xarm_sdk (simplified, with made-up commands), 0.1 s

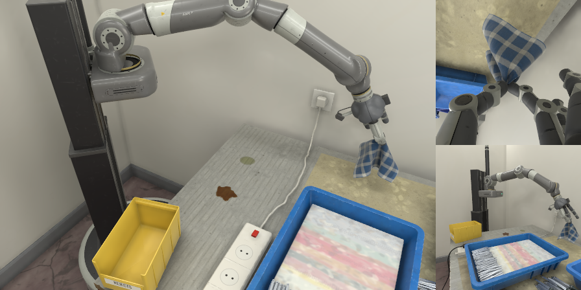R 871 -339 209, 49 -21 -85, 44 90 4, 0, tips 0 -13 177, 30 94 176, 0 8 179, -30 94 176. Camera 104 -1078 861, 20 77 -60, 97 -26 0
arm.set_servo_cartesian([871.2, -339.4, 208.5, 177.6, 32.1, 152.4])
arm.set_gripper_position(0)
arm.move_thumb(0.0, -13.1, 176.5)
arm.move_index(30.3, 94.1, 176.4)
arm.move_middle(0.0, 7.7, 179.3)
arm.move_ring(-30.3, 94.1, 176.4)

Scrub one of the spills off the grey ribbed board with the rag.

arm.set_servo_cartesian([870.3, -339.2, 223.3, 177.6, 32.1, 152.4])
arm.move_thumb(0.0, 18.3, 158.8)
arm.move_index(30.3, 94.1, 176.3)
arm.move_middle(0.0, -38.6, 146.7)
arm.move_ring(-30.3, 94.2, 176.3)
